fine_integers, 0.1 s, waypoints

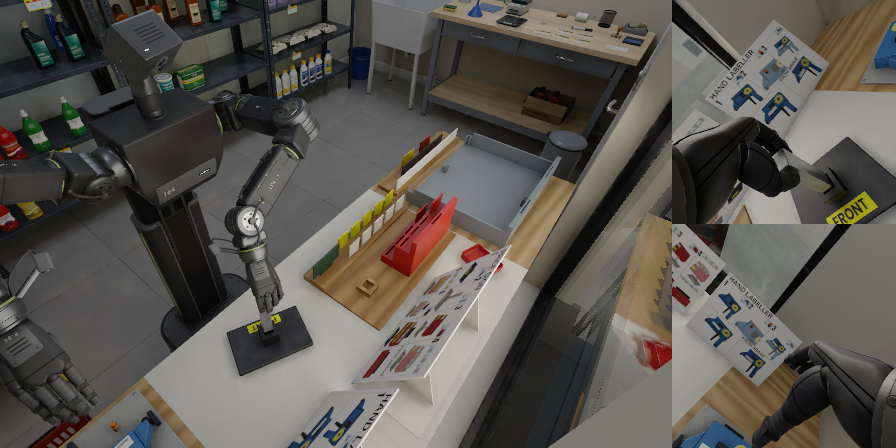R 551 -462 403, 0 0 -100, 100 0 0, 81, tips 13 -10 103, 18 89 104, 3 90 105, -11 90 102, -24 88 86. L 534 -122 180, 0 -1 -100, -90 43 0, 19, tips 13 -23 104, 18 -55 106, 4 -56 105, -10 -49 102, -24 -51 92. Base. Camera 970 -412 937, -43 56 -70, 78 62 2
55090,-46203,40291,-22207,-22214,26,8060,1255,-1037,10329,1775,8901,10426,331,8964,10527,-1055,8993,10217,-2368,8786,8575,53405,-12175,17956,16773,-26487,45,1909,1265,-2343,10432,1803,-5456,10569,406,-5568,10525,-1038,-4866,10226,-2355,-5088,9163,0,0,0

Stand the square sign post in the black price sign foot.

55096,-46178,40294,-22202,-22206,1,8060,1252,-1034,10329,1776,8898,10428,330,8961,10529,-1056,8989,10218,-2368,8783,8577,53410,-12176,17161,16772,-26488,40,499,1493,-4063,9921,1681,-4331,10263,338,-5134,10407,-1039,-4860,10228,-2350,-5130,9165,-7,-53,-2
